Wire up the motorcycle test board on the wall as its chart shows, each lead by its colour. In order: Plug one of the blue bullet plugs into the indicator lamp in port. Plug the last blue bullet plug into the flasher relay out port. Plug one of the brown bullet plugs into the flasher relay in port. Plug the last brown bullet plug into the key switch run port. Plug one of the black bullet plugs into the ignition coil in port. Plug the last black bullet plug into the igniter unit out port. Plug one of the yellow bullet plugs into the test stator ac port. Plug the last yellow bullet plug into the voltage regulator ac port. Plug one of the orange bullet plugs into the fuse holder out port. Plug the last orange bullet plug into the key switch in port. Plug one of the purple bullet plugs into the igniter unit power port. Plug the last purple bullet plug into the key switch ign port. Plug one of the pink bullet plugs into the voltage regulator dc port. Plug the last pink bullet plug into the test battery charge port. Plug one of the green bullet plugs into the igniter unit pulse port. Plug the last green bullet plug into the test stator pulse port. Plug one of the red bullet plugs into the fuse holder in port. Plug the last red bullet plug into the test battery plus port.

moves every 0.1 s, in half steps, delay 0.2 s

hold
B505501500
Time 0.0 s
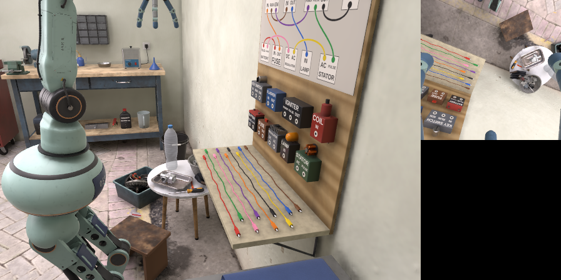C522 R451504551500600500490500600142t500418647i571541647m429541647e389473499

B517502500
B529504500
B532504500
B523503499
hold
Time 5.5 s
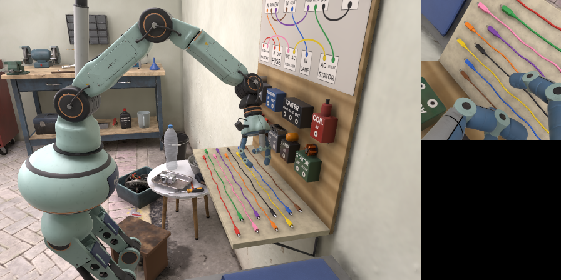C522 R545609463517586451467551579048t500529602i529517646m471517646e462508498

R542550457495486495500
R532538469497488494500
R523528478497492496500
R513514490
hold
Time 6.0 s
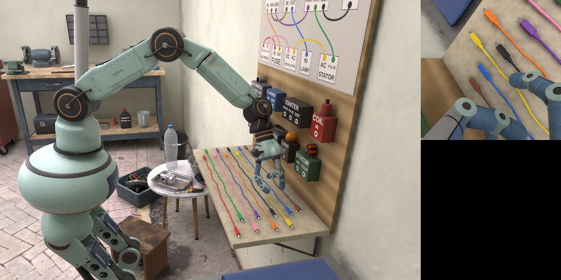C522 R555622452525584451460555574048t500529602i529517646m471517646e469519493

hold
R500500500
Ri491495500m509495500
Ri492495501m508495501
Ri491495501m509495501
Ri491495500m509495500
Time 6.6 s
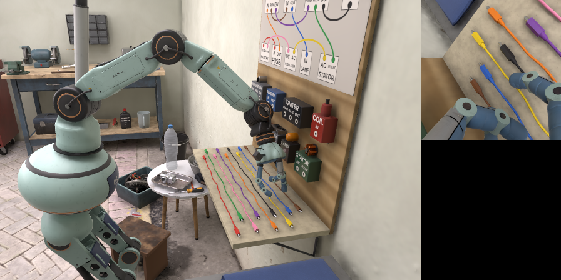C522 R556622452525583451460555573043t500529602i526515647m474515647e470520493

hold
Ri495497499m505497499
hold
hold
hold
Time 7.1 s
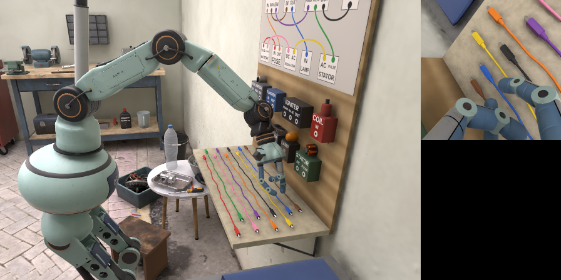C522 R556622452525583451460555573027t500529602i515509647m485509647e470520493

hold
R507510493
R514518486500500498500
R519526481
R521528479499500496500
R517532481
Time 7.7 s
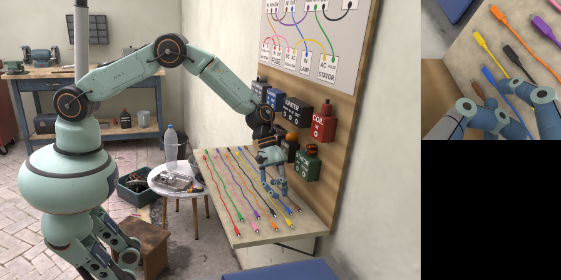C522 R559626449526583451461556573026t500529602i515509647m485509647e472524491

R512530488
R507526495500498500500
R502522498
R500512500500500500500
Ri501502501
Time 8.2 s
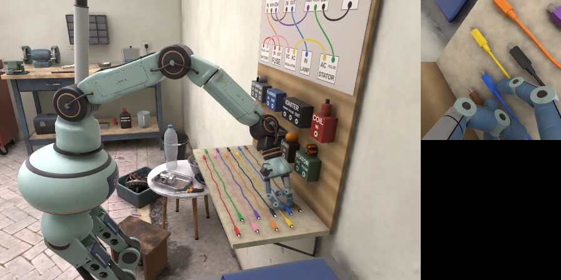C522 R562633447527583451461556573025t500529602i515507646m486508646e475530489

Ri501505502m499504502
Ri502508503m498507503
Ri490500500m510499500
R500508498500500502500i484495493m517494491
Ri485495493
Ri493499496m509499494
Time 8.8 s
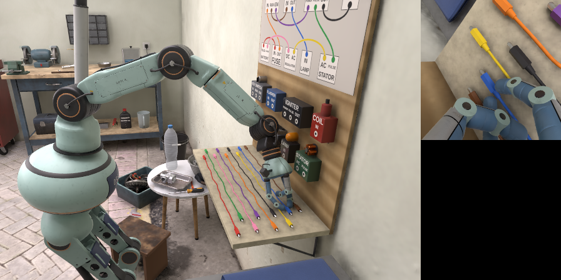C522 R561633447527583451461556573017t500529602i509505645m491505645e475531489

Ri494502498m507502497
Ri495502498m506503498
Rm505502498
hold
hold
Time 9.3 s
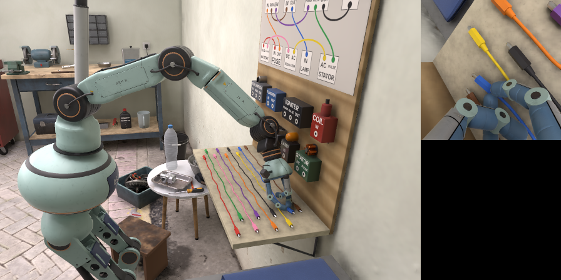C522 R561634446526583451461556573015t500529602i509504644m493504643e475531489

hold
R494486499
R483470496500498500500
R467460493498492498500t500499499i493499497m507499497
R452460491496488501500i492498496m509497495
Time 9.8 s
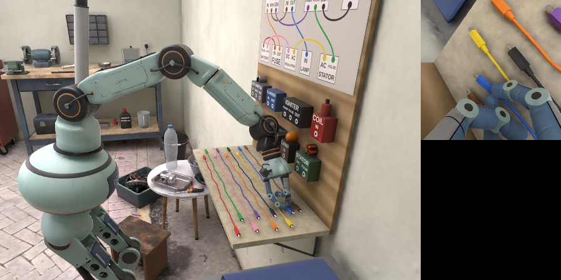C522 R560631446527583451460556573015t500529602i508505644m493506643e473528489

R442462489496484501500t500499500i490497495m511496493
R433462486498480500500t500500501
R423462486500476500500i490498495
R416460482502476500500i490500496m511497494
R412458483504476497500
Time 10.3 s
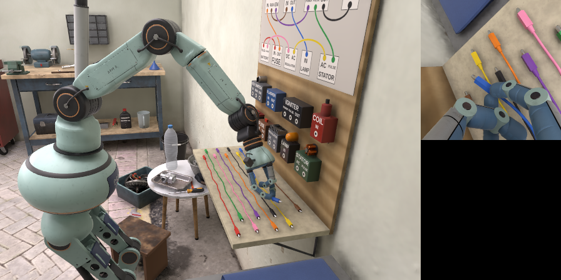C522 R544620443536581454449558563013t500528602i507503644m493504643e461508487

R408454482508476497500
R408456482510478497500
R410456479512480496500
R418460478512482498500
R426462477512480498500
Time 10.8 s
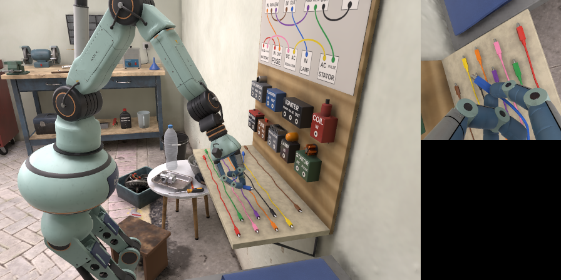C522 R520607439547582468438556555014t500528602i507503644m493504643e440489484

R442466481512480498500
R461470486512478500500
R489478508511474504500
R511484533511468504500
R529490556509466505500
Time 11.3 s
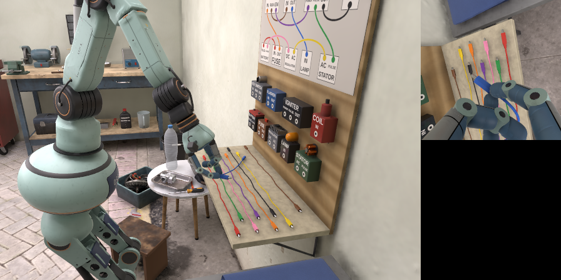C522 R507598436552584488428551547013t500528602i507503644m493504643e428483482

R539496569507464505500
R550500573505464505500
R558504574505464505500
R567508571505464505500
R575512565503464506500
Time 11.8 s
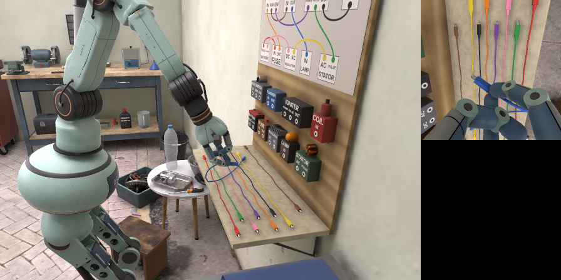C522 R518597455548587510414545523014t500528602i507503644m493504643e433485483

R580514559501466506500
R583516556501466504500
R578518547500470502500
R564516537498476500500
R551512527498482500500
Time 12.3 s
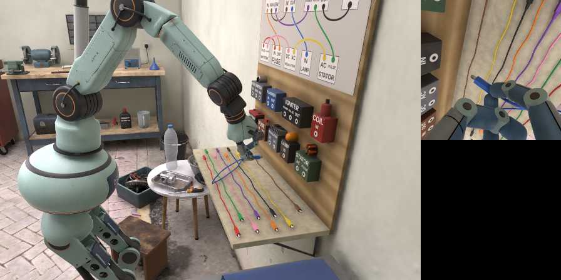C522 R539602471537590524408539495013t500528602i507503644m493504643e449496483

R535506519498490498500
R520504509
R507500503500498498500
R500500500
hold
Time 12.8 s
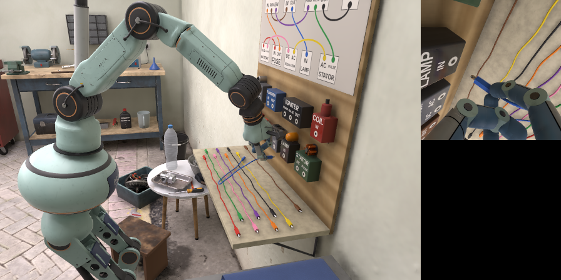C522 R547604475535590525409539485014t500528602i507503644m493504643e455502484

hold
hold
R509498503502508498500
R519496503501516494500
R523496507501516494500
R523498507501512496500
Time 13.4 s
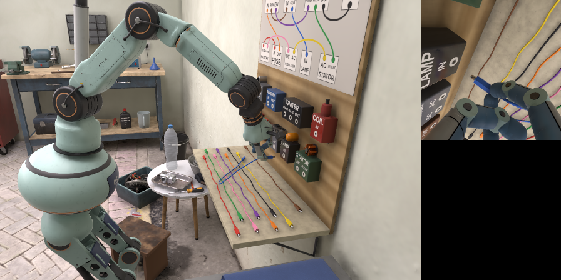C522 R549603476537589525409541489013t500528602i507503644m493504643e455502484

R521500505
R516500502500502498500
R512500502
R512498502
R512498502
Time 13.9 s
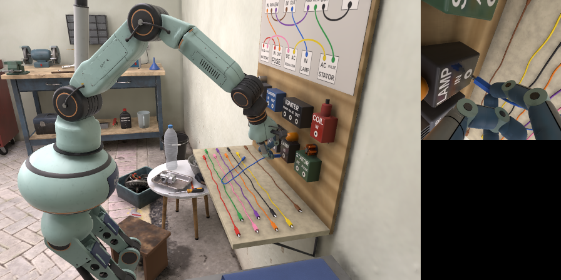C522 R554603477542588522410544496014t500528602i507503644m493504643e457503485

R510498502
R509498503
hold
hold
hold
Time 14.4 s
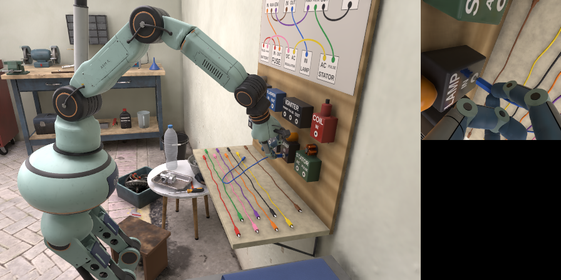C522 R556603477542588522410543496015t500528602i507505645m494507644e457504485

hold
Rt500500498i486491490m513489489
Rt500500499
hold
Rt500500501i486494491m513492491
Ri486496491m513493491
Rt500500501
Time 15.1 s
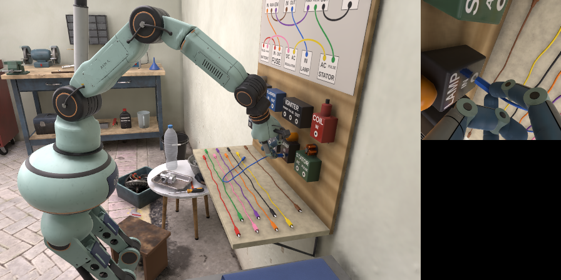C522 R556603477541588522410543496013t500528601i508502644m493504642e457504485

hold
hold
hold
R513502504
R517502505
R521500505
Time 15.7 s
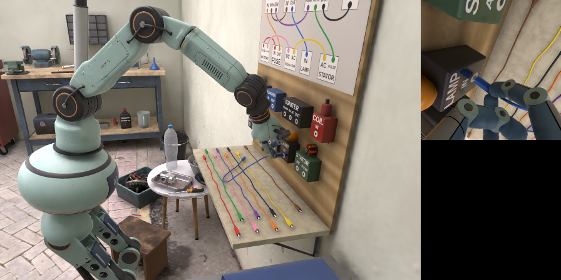C522 R556603477541588522410543496014t500528602i508503644m494505643e458505485

R523500505
R523500507
R519500505
R517498504
hold
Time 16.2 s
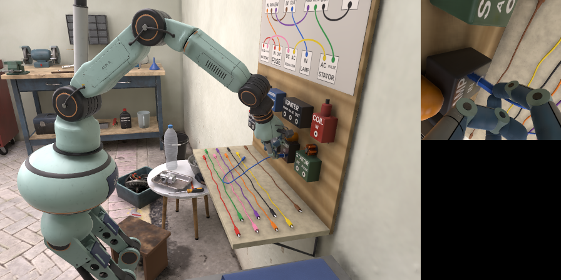C522 R558603478541589522410543496018t500528602i508508645m494509643e459506485

R506502501t500500498
R500502500
R500500500
R502500500
hold
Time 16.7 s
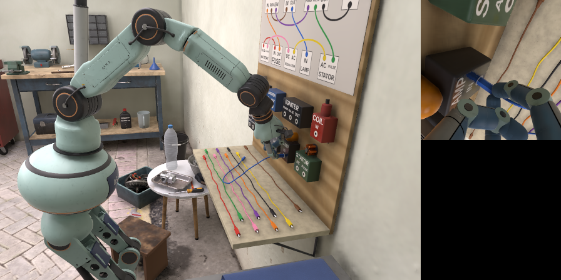C522 R558603478541588522410543496015t500528600i508505644m494507643e459505485

hold
Rt500500501i502502498m498501498
Rt500500502i507504499m493504499
hold
Ri508504499m492504499
Rt500500498i505503502m494502503
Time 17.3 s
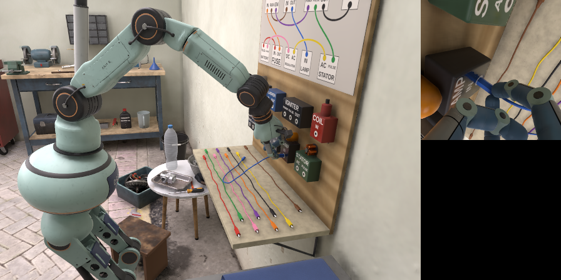C522 R558603478542588522410544496019t500528602i511506642m491508641e459505485

Ri502501504m498500504
Ri498499503m501498503
Ri498499502m501498502
hold
Rt500500501m500500502
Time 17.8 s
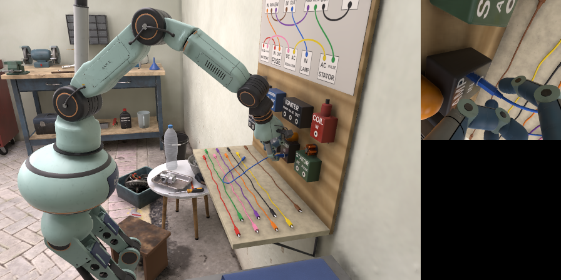C522 R558603478542588522410544496027t500528600i516509646m485509645e459505485

Rt500500502m500500501
hold
R498498498
R485486494500502500500t500500501
R469474493
R451468497500496498500
R440474505499490496500
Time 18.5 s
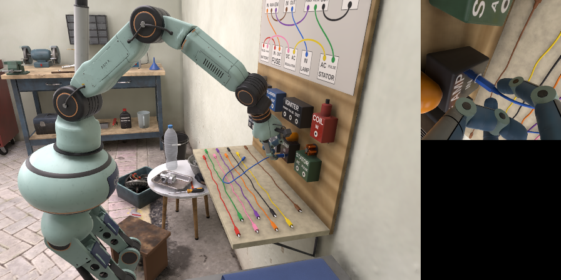C522 R555600477542588522410544497027t500528602i515509646m485509647e456502485

R444486517499484494500
R456500529499480494500
R470512543497476492500
R480524556497474492500
R490532564499472492500
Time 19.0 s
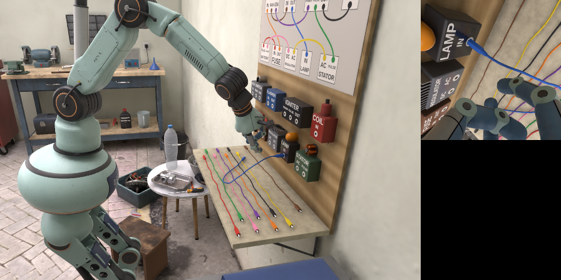C522 R542598483544586527415549482026t500528603i515509646m485509647e447493488

R496538569499470492500
R497542573497470492500
R495544574497472492500
R493546576497472492500
R489546575497472492500
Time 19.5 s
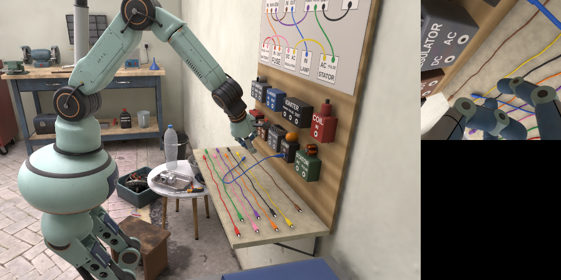C522 R540608503541584536426554459026t500528603i515509646m485509647e451497493

R485550573497472492500
R485550573497474492500
R484546567495476493500
R484540557495478493500
R488530542497484496500
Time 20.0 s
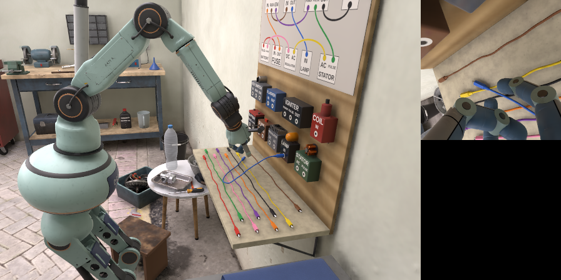C522 R537621523537583542443556440027t500528603i515509646m485509647e458502499

R492520528500490498500
R496510515500494498500
hold
hold
hold
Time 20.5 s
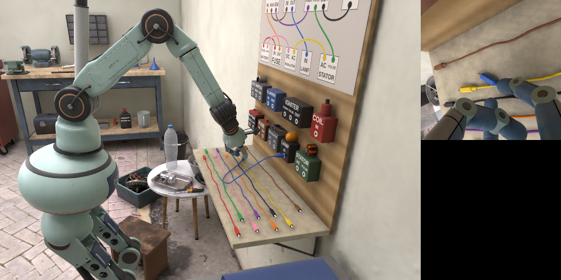C522 R535626530535583544450556434027t500528603i515509646m485509647e460505502

R505508505
R510518513
R512526512500502502500
R509528509
R505526505500500502500
R500522502500500502500
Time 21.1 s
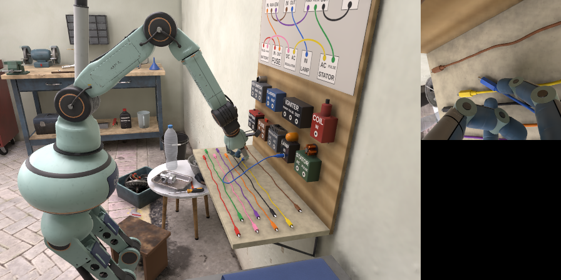C522 R537630532535583544449556434026t500528603i515509646m485509647e463509504

R500512500
Ri500503502m500502501
Ri500506503m500505502
Ri500508504m499508503
Ri501511504m499511504
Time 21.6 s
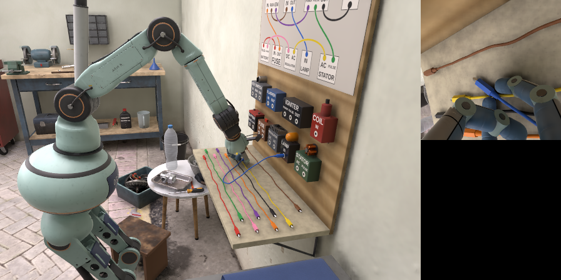C522 R537633532534583544449556435024t500528603i514506645m485506646e464511504

Ri502513504m499512503
Ri504515503m499513503
hold
hold
hold
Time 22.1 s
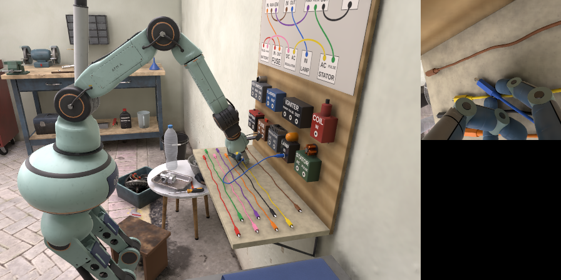C522 R537632533534583544449556435025t500528603i514509647m486509647e464510504

Ri486491493m514491493
Ri484490491m515490491
Ri486491492
Ri491498495m508498496
Ri491499495m509500496
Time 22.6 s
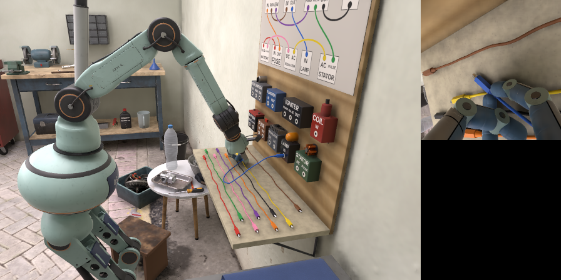C522 R537634532534583544449556435015t500528603i508501644m491502644e465511504

Ri490498495m510499496
Rt500500498i490497494m510497495
hold
hold
hold
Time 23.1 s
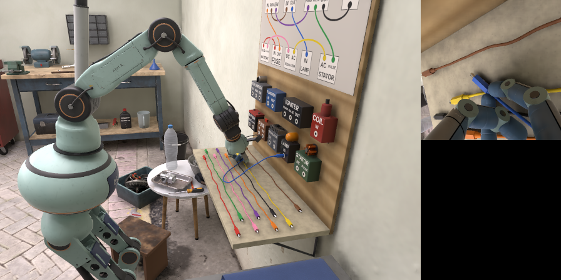C522 R537634532534583544449556435014t500528601i508500643m491501644e465511504

hold
R500484500
R500470500
R500478500
R500492500
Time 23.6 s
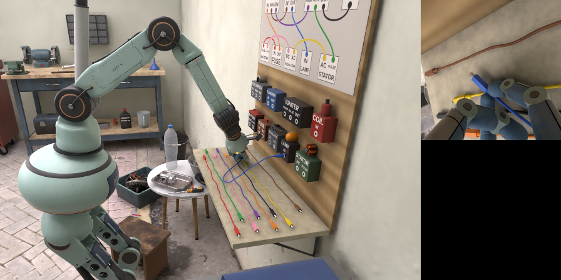C522 R537631532534583544449556435014t500528601i508500643m491500644e463509504

hold
hold
R493484497
R489464496502502500500
R484442490507508503500
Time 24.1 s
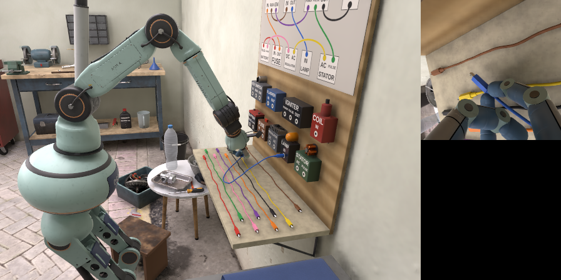C522 R537628532534583544449556435014t500528601i508500643m491500644e462507503

R485426484509514505500
R486414478511520508500
R490410475514522510500
R496414472514522510500
R503418469512524512500
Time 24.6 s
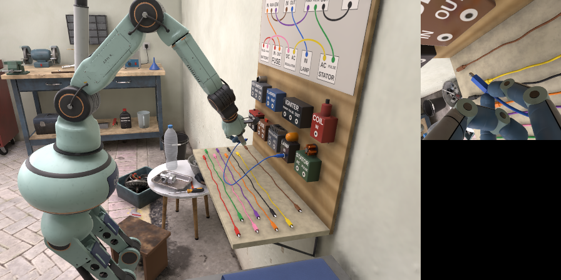C522 R533608528537581546438558448014t500528601i508500643m491500644e450495501

R509426466512524512500
R515428465512524510500
R517432463510524511500
R521434462508524511500
R522434460508526511500
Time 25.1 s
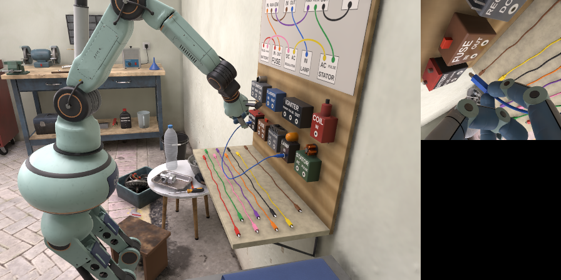C522 R536587518540579546422556471014t500528601i508500643m491500644e440488497

R520438460506526511500
R519448463505522509500
R517458469505518507500
R514468476503516508500
R510478484501512506500
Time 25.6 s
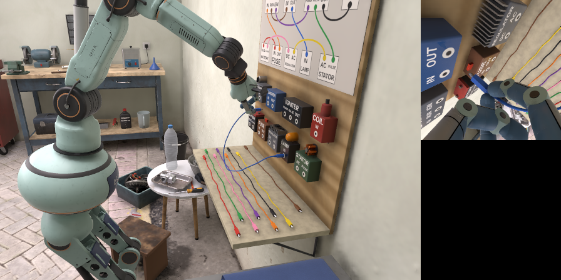C522 R541572508542580542413549492014t500528601i508500643m491500644e436485495

R505488493
R502496498
hold
hold
R507502503500498500500
R511504506500496502500
